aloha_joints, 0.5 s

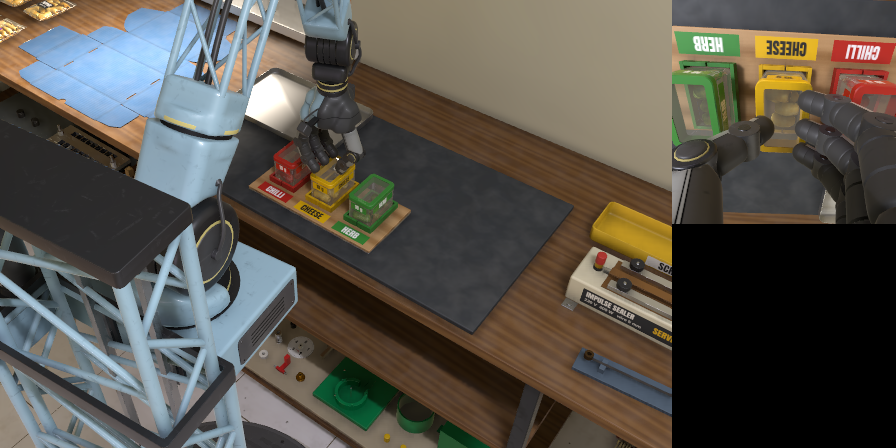R joints 0 32 8 124 -10 25 -66, 582 68 112, 0 0 -100, 12 99 0, 20, tips 0 -22 174, 30 22 177, 0 21 177, -30 21 177. Torso joints 487. Base. Camera -445 -563 1119, 61 37 -70, 52 -86 0
[-0.005, 0.551, 0.146, 2.170, -0.183, 0.430, -1.158, 0.13, 0.000, -0.022, 0.174, 0.030, 0.022, 0.177, 0.000, 0.021, 0.177, -0.030, 0.021, 0.177, 0.487, 0.000, 0.000, 0.000]

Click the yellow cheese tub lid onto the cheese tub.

[-0.001, 0.538, 0.151, 2.171, -0.180, 0.442, -1.160, 0.18, 0.000, -0.026, 0.176, 0.030, 0.024, 0.178, 0.000, 0.024, 0.178, -0.030, 0.024, 0.178, 0.488, 0.000, 0.000, 0.000]
